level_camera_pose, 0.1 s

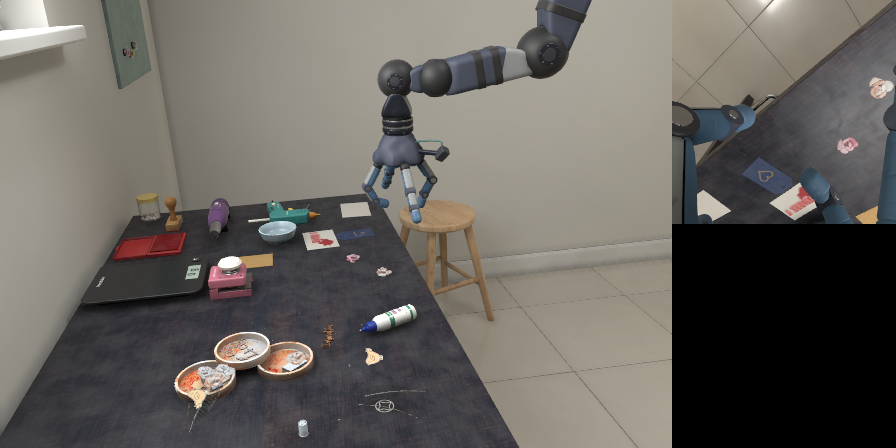R 105 407 1127, 0 100 0, -98 0 -19, 56, tips 0 -42 144, 111 0 133, 0 30 133, -111 0 133. Base. Camera 1255, -2 36 93, 100 6 0
R526602532500600500402500481056t500500500i500500500m500500500r500500500 B500500500

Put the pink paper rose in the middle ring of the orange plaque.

R528603530500600500400500501045t500510489i504500496m500498500r496500496
